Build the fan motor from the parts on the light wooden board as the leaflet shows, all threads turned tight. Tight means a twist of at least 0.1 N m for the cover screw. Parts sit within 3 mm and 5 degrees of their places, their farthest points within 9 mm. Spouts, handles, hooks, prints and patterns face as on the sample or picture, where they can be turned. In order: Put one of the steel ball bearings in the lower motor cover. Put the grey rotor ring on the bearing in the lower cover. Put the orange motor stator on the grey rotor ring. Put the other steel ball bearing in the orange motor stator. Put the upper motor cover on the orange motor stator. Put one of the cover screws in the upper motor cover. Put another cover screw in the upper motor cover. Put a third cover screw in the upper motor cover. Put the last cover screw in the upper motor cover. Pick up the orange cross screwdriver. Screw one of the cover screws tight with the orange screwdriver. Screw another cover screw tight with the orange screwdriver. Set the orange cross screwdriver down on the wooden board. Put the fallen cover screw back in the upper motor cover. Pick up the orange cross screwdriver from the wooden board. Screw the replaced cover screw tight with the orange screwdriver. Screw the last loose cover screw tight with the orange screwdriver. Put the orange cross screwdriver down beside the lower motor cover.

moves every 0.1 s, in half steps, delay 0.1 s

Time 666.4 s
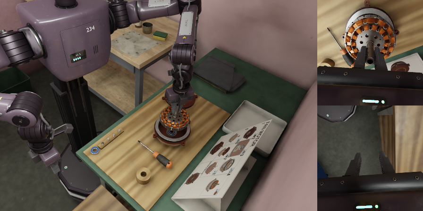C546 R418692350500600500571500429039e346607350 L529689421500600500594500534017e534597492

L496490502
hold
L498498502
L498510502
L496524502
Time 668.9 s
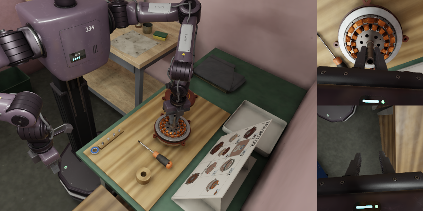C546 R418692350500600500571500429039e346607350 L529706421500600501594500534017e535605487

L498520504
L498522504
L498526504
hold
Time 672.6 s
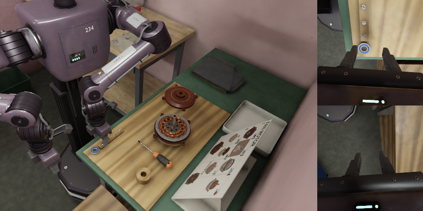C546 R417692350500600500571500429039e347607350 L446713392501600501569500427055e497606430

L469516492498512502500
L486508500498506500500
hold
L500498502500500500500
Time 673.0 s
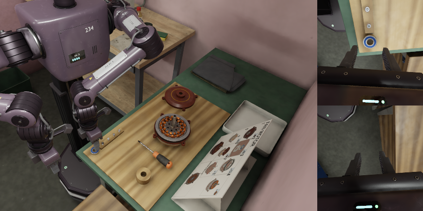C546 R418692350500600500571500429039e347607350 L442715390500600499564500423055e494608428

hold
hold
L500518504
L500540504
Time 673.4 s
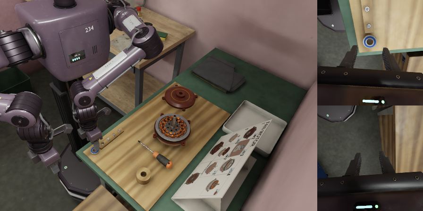C546 R417692350500600500571500429039e347607350 L442717390500600500564500423055e494609428

L498550504e497544494
L500548502e498552496
L500538504e500546500
L500526504e502536502
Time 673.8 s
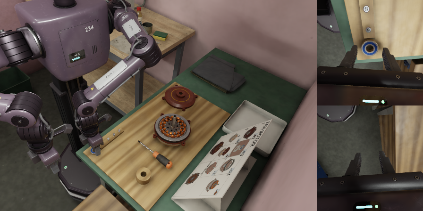C546 R418692350500600500571500429039e347606350 L442726390500600500564500423055e493617427

L500512504e500520500
Le498504500
L500498502
hold
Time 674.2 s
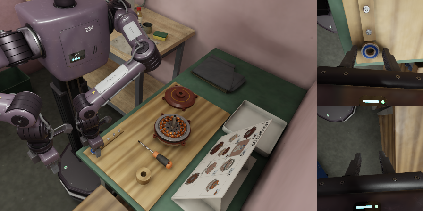C546 R418692350500600500571500429039e347606350 L442729390500600500564500423055e493621428

L498500504500500500460
L498498502500500500460
L500498502500500500460
hold
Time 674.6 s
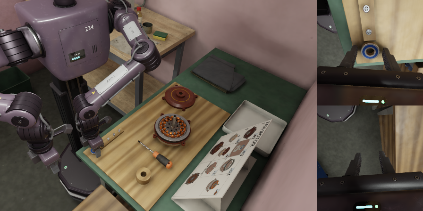C546 R418692350500600500571500429039e347606350 L442729390500600500564500423055e493621428

hold
L500498504500500500460
L500498504500500500490
L500498502500500500490
L500498502498500500490
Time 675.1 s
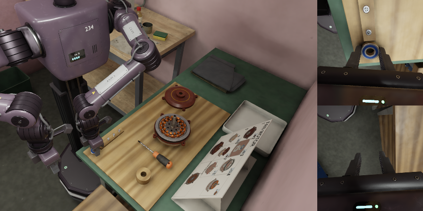C546 R418692350500600500571500429039e347606350 L442729391500600500564500423038e493621428

hold
L500498504500500500500
hold
hold
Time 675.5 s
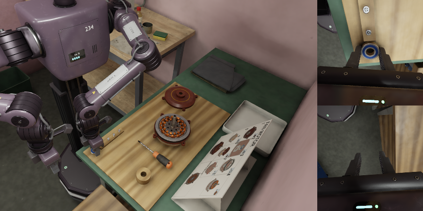C546 R418692350500600500571500429039e347606350 L442729391500600500564500423038e494621428

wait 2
R518498496 L500480502e506502503
R537498490 L504460504e517500508
R558498481 L532450512e538486518
R572498476 L559448523e556464528
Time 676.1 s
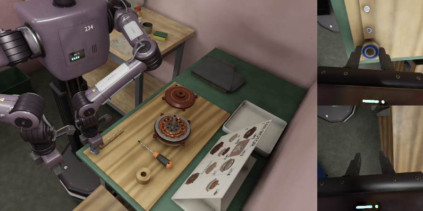C546 R423692347500600500570500429039e355603347 L443723391500600500564500423038e499620430

R572496476 L578450529e561448539
R564496478 L586454532
R545500487 L589458534
R527498491 L587458534
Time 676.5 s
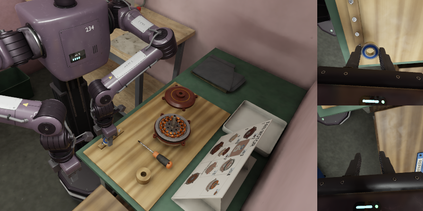C546 R437692342500600500571500429039e367600344 L458714396500600500564500423038e510612438

R512498497 L587458534
R504498502 L588460532e546464567
R500498502500500500500 L588460532e540464570
L590458534e537468574
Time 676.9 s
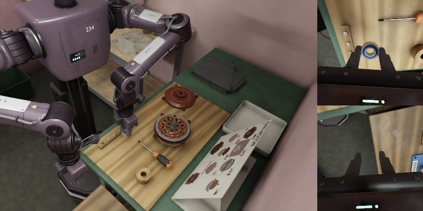C546 R441692341500600500571500429039e371600343 L480704404500600500564500423038e525602458

L590458534
L589460534
L588460532
L590458532
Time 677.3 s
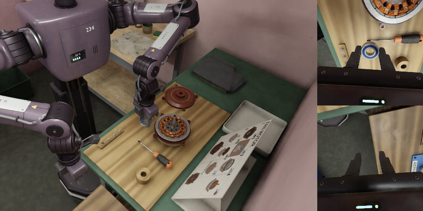C546 R441692341500600500571500429039e371599343 L500695411499600500564500423038e531597475

L589458534e509480563
L584460532e504480554
L576466527e501484540
L563472523e499490528
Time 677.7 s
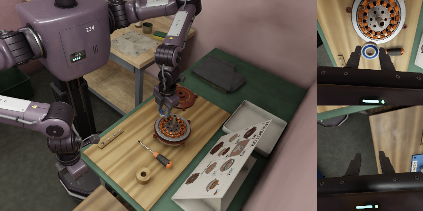C546 R441692341500600500571500429039e371599343 L518687417500600500564500423038e532593486

L546478517e500496520
R498498502 L530482513
L513490509
L502496504
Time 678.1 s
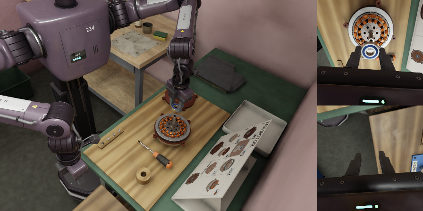C546 R441692341500600500571500429039e371599343 L529682421500600500564500423038e532592493

hold
hold
hold
hold
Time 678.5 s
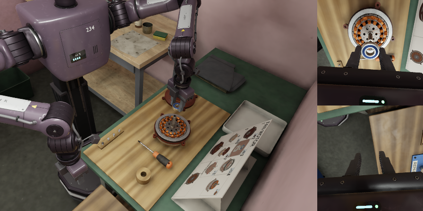C546 R441692341500600500571500429039e371599343 L529682421500600500564500423038e532592493

hold
R496500500
hold
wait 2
L498516500
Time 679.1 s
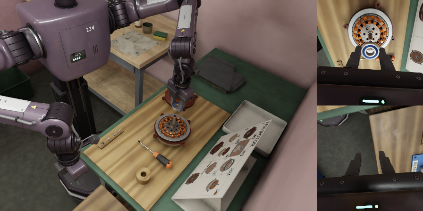C546 R440692341500600500571500429039e370600343 L529682421500600500564500423038e532592493

L498534498
R500498502 L498546498
L498548500
L498538502
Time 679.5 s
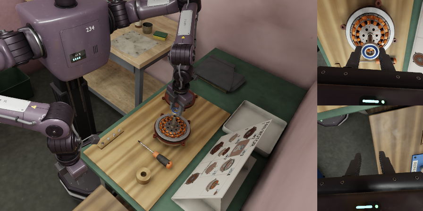C546 R441692341500600500571500429039e371600343 L529691421500600500564500423038e533596490

L498524502
L498516502
L498512502
L498506502
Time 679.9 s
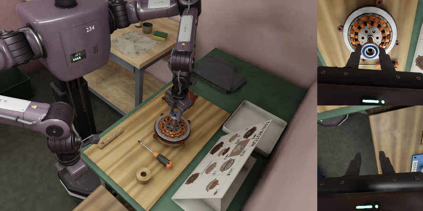C546 R441692341500600500571500429039e371600343 L529696421500600500564500423038e534598489

hold
hold
hold
L500516502
L500536502e502514486
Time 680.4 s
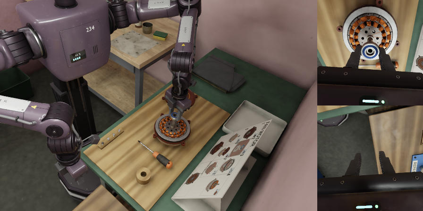C546 R441692341500600500571500429039e371600343 L529697421500600500564500423038e534599489

L498546502e502516482
L500546502
L500538502
L498524502
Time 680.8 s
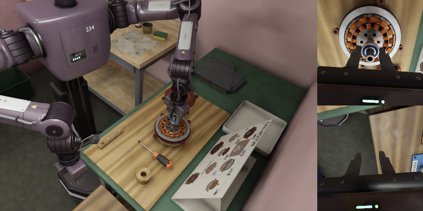C546 R441692341500600500571500429039e371599343 L529707421500600500564500423038e535603486

L498512502
hold
hold
hold
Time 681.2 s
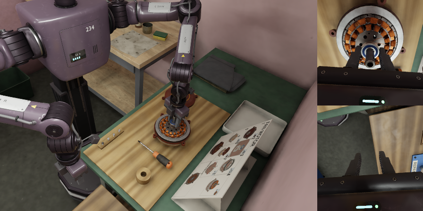C546 R441692341500600500571500429039e371599343 L529708421500600500564500423038e535603486

L500500502
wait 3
L498498502
hold
hold
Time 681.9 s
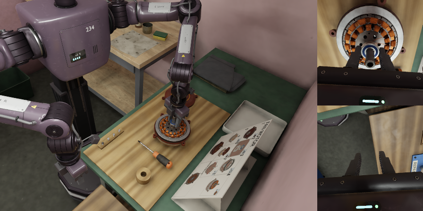C546 R441692341500600500571500429039e371599343 L529708421500600500564500423038e535603486

hold
L498498502500500500510
hold
hold
hold
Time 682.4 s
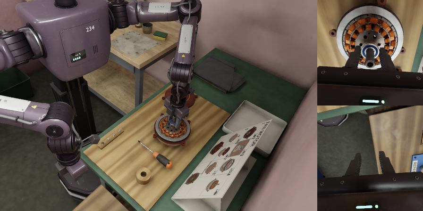C546 R441692341500600500571500429039e371599343 L529708421500600500564500423048e535603486

hold
L500496502
L500490502
L500486502
L498484502
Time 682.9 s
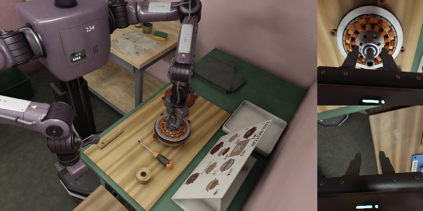C546 R441692341500600500571500429039e371599343 L529707421500600500564500423048e535603487

L498488502
hold
hold
L498498502500500500475
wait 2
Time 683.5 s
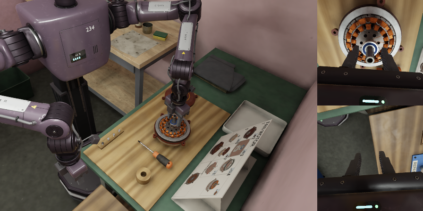C546 R441692341500600500571500429039e371599343 L529705421500600500564500423048e535602487

hold
L498500502
hold
L498504502
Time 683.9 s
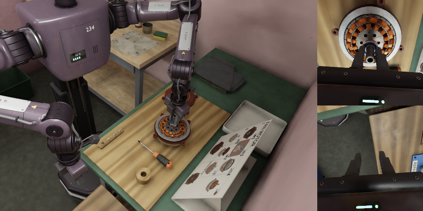C546 R441692341500600500571500429039e371599343 L529705421500600500564500423023e535602487

L498510502
L500512502
L500516502
L500522502
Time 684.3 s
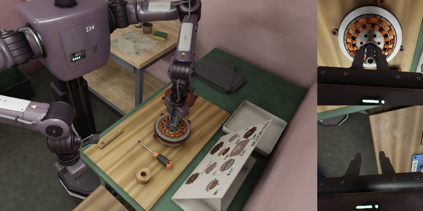C546 R440692341500600500571500429039e371599343 L529706421500600500564500423023e535603487

L500528502
L500532502
L500532502
L500530502
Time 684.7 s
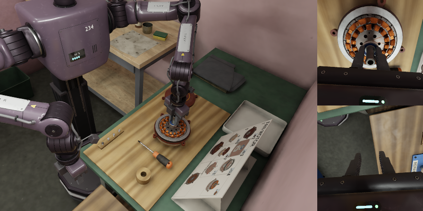C546 R440692341500600500571500429039e371599343 L529707421500600500564500423023e535603486

L500528502
L500528502
L500528502
L500528502
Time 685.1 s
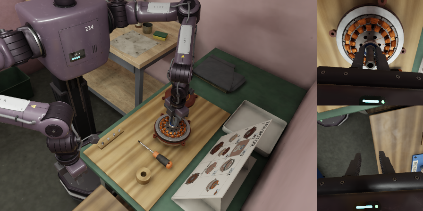C546 R440692341500600500571500429039e371599343 L529709421500600500564500423023e535605485

L500528502
L500530502
L500532502
hold
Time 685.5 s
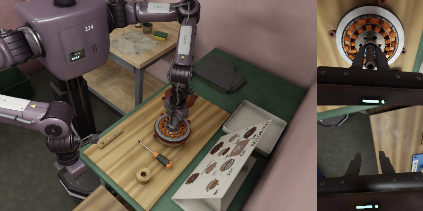C546 R440692341500600500571500429039e371599343 L529710421500600500564500423023e535605485

hold
L500512502498500500540
L500488502498500500540
L500448504498500500540
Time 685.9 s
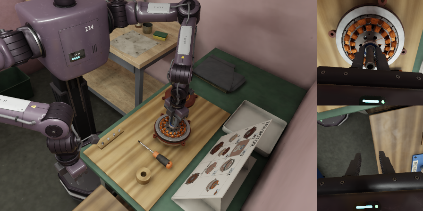C546 R441692340500600500571500429039e371600343 L529709421500600500564500423023e535605485

L499414512498498500540
L503422546500492500530
L511448577500484500500e497480575
L521482594500478500500
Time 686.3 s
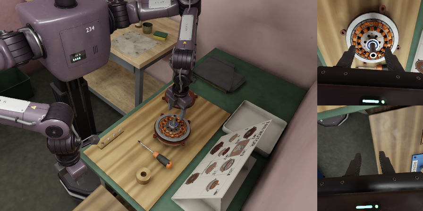C546 R440692341500600500571500429039e370600343 L531694429500600500569500428070e534598499

L526508600500476500500
L526522602500476500500
L524524604502478500500
L522524602500478500500
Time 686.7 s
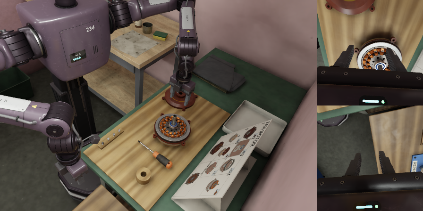C546 R441692341500600500571500429039e371600343 L537697452500600500581500441070e531605522

L520526600500478500500
L519530598500478500500
L521532594502478500500
L518530585502480500500
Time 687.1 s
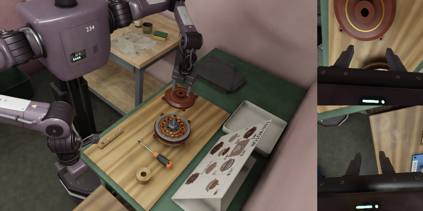C546 R441692341500600500571500429039e371600343 L541704473500600499590500456070e521615541

L514524573502484500500
L510516553500488498500
L508510535500492498500e486504516
L502504518e500494502
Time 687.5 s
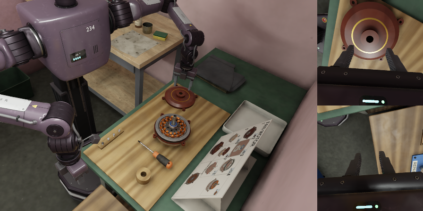C546 R441692341500600500571500429039e371599343 L544708486500600499594500465070e513620550

L498502504
L498500498500500500500
hold
L496500500
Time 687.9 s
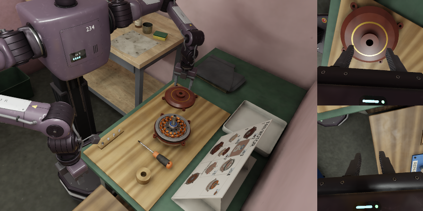C546 R441692341500600500571500429039e371599343 L544708486500600500594500465070e513620550

L496512500
L496526500
L498540498
L498548498
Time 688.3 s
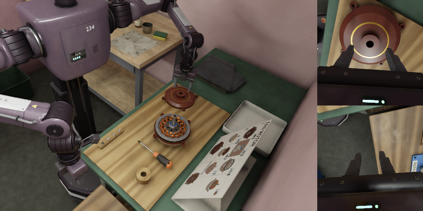C546 R441692341500600500571500429039e371599343 L544714486500600500594500465070e514619548

L498542498
L496532500
L496522500
L496516502
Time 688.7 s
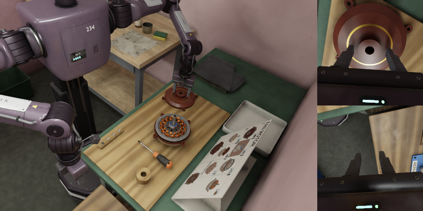C546 R441692341500600500571500429039e371599343 L544722486500600500594500465070e517618546

L498508502
hold
hold
hold
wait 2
